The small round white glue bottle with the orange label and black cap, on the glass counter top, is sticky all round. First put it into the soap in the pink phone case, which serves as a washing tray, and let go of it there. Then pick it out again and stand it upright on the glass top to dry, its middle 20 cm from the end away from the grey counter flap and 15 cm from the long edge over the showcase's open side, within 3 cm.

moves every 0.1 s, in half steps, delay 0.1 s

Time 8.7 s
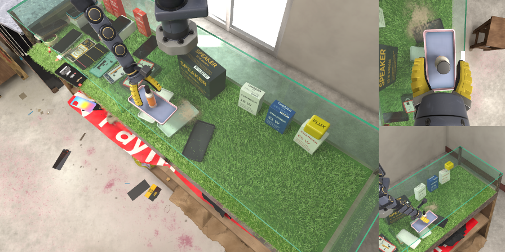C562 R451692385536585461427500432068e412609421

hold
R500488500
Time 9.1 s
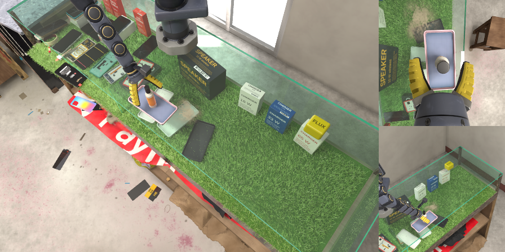C562 R451690385536585461427500432069e412608422

R500456500
R500464500
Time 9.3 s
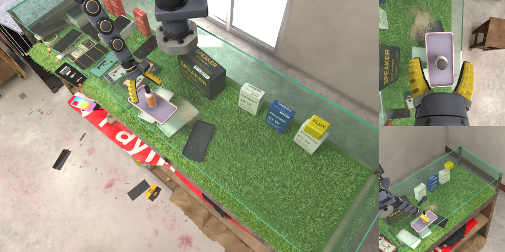C562 R451685385536585461427500432069e413603422

R502484499500500500500
hold
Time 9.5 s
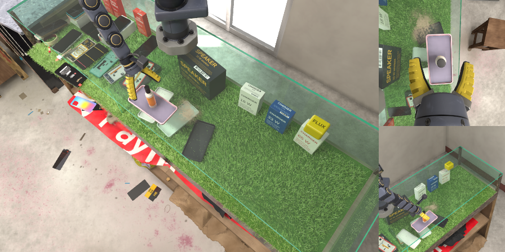C562 R451682385536585461427500432069e415598423

hold
R501500502
R501510502500500500485
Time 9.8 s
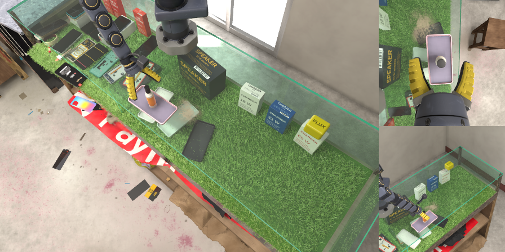C562 R451682385536585461427500432069e415599423

R500530500
R502542499
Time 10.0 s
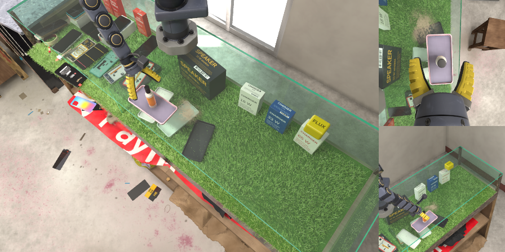C562 R451684385536585461427500432057e414602423

R500542500
R498530499
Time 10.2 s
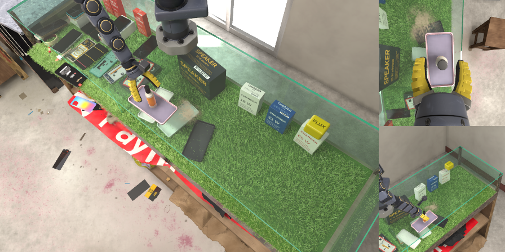C562 R451689385536585461427500432056e413607422

R500516500
R500504500
